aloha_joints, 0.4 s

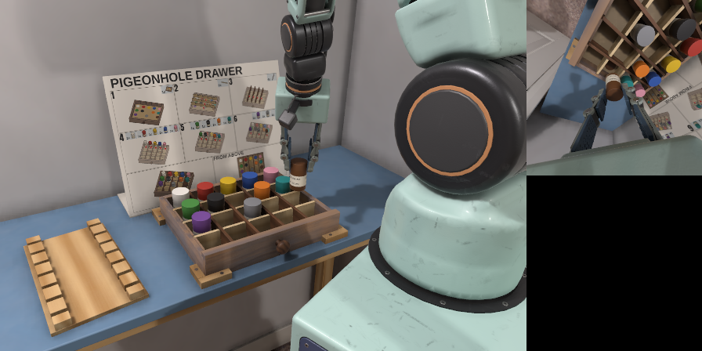R joints 13 25 -20 128 0 10 26, 401 -274 140, 19 -29 -94, 84 55 0, 34. Torso joints 405. Camera -44 377 489, 57 -69 -44, -76 -65 2
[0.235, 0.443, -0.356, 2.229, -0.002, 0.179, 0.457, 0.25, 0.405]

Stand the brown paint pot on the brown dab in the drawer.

[0.252, 0.475, -0.336, 2.231, 0.008, 0.149, 0.453, 0.01, 0.405]
